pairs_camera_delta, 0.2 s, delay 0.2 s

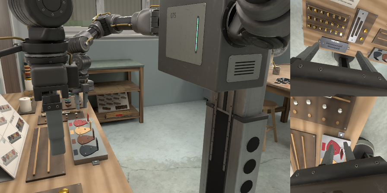R -304 46 1126, -5 97 25, 68 -15 72, 30. L -156 60 411, -1 96 29, -39 -27 88, 110. Base. Camera 450, 1 -96 -29

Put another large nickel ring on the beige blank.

R: position x=-32 y=-3 z=+27 rotation rx=+1.4 ry=-17.8 rz=-5.9 | L: position x=+0 y=+0 z=+0 | base forward=+0 left=+0 turn_left=+0.0
